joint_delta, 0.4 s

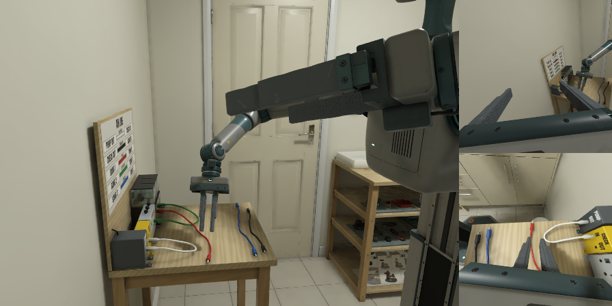R joints 74 59 -101 105 -83 41 -41, 568 -236 921, 12 53 -84, 98 -22 0, 22. L joints 28 43 26 136 -90 84 -7, 513 299 1349, 69 -68 -23, -72 -68 -16, 128. Torso joints 830. Base. Camera 613 656 1380, -13 -96 -23, -99 13 0

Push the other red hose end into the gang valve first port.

R489486494513476491513500 B500500500
